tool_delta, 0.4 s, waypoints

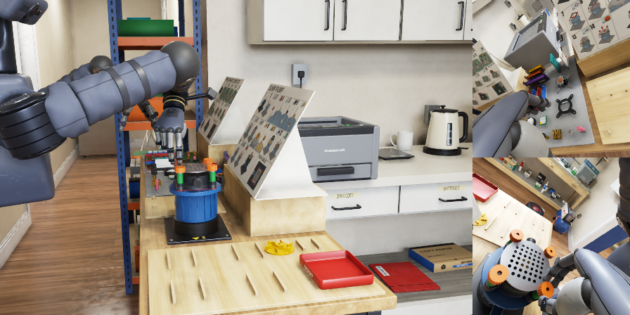R -162 251 1223, -1 100 -4, -4 -4 -100, 19, tips 16 29 125, 24 63 126, 6 63 125, -11 43 56, -22 42 51. L -320 206 1516, 0 100 0, -85 0 -53, 96, tips 15 12 123, 21 -106 124, 4 -106 125, -13 -107 122, -28 -104 102. Base. Camera 446, 0 20 98, 100 1 0

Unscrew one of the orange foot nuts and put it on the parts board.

R500500500501499550509t500495500i500506500m500505500r500500501l501499501 L500501500 B500500500
